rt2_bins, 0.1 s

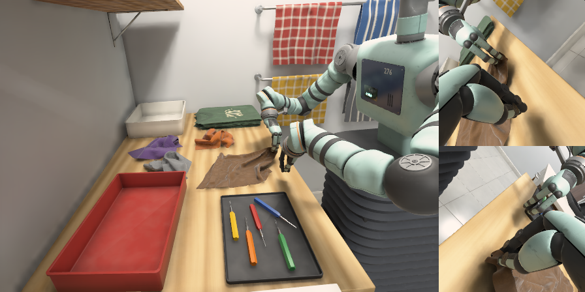R 377 -133 830, 6 11 -99, -2 99 10, 0, tips 12 34 105, 18 41 105, 4 40 105. L 378 21 830, 6 -9 -99, -2 100 -10, 0, tips 11 -42 102, 19 -38 104, 3 -43 106. Base. Camera 619 715 1258, -4 -90 -43, -100 6 -5

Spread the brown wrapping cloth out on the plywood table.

0 121 127 122 125 131 128 255 128 128 128 128 128 128 128 128 128 121 127 123 131 131 128 255 127 129 128 128 128 128 128 128 128 128 128 128
